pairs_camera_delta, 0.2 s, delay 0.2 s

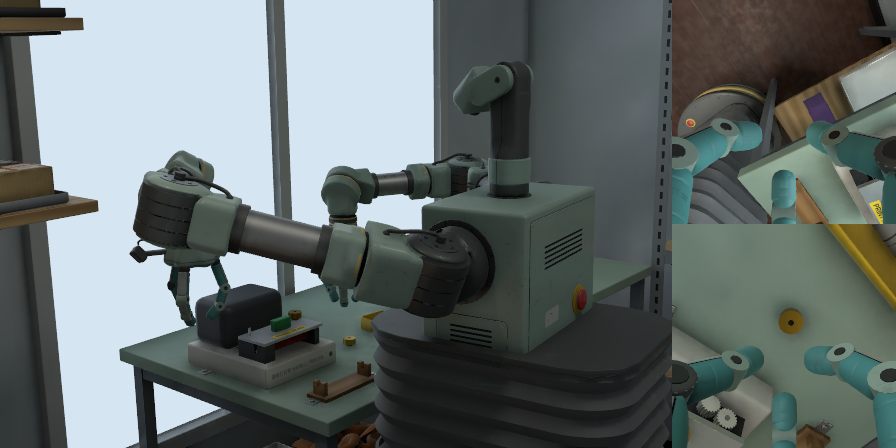R 19 157 1939, 2 98 20, 83 9 -55, 33, tips 0 -24 147, 21 12 146, -21 12 146. L -243 155 1563, 3 98 20, -74 -11 66, 36, tips 0 26 147, 22 -13 146, -22 -13 147. Base. Camera 658, -3 -98 -20

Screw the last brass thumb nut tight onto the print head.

R: position x=+8 y=+46 z=+16 rotation rx=-0.7 ry=-23.3 rz=-4.9 grip=+1 thumb thumb_x=+0 thumb_y=+1 thumb_z=+0 index index_x=+0 index_y=+0 index_z=+0 middle middle_x=+0 middle_y=+0 middle_z=+0 | L: position x=+0 y=+0 z=+0 grip=-1 thumb thumb_x=+0 thumb_y=+0 thumb_z=+0 index index_x=+0 index_y=+0 index_z=+0 middle middle_x=+0 middle_y=+0 middle_z=+0 | base forward=+0 left=+0 turn_left=+0.0
